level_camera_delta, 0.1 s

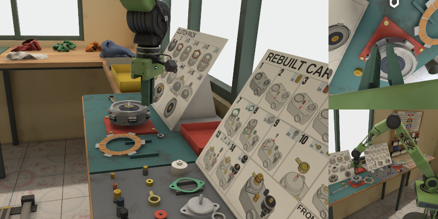R -39 276 817, 0 100 0, -41 0 -91, 13. Base. Camera 1154, 1 33 94, 100 -4 0

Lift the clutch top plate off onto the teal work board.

R474498541500487500500 B500500500
